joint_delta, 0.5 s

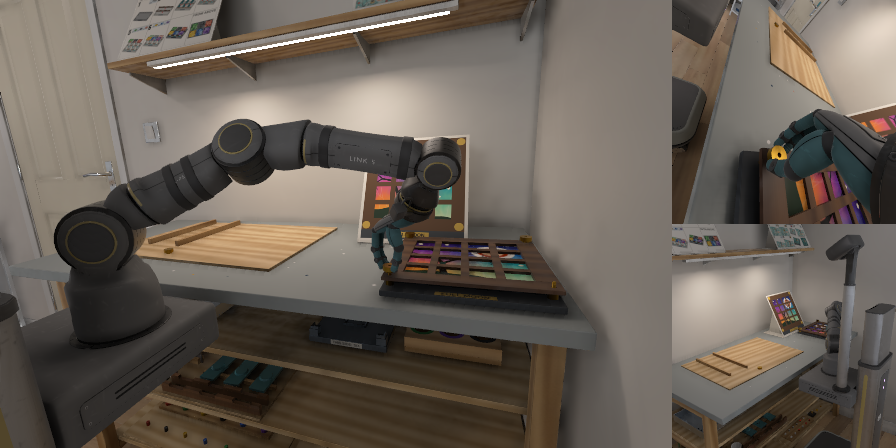R joints 52 58 -39 52 58 106 -136, 295 -412 55, 0 0 -100, 59 80 0, 17, tips 13 23 104, 18 52 105, 4 54 105. Torso joints 438. Base. Camera -294 -542 273, 91 36 -22, 35 -93 -6

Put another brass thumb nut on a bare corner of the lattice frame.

R361319417869619170764485t501516495i499490497m500493497 B500500500
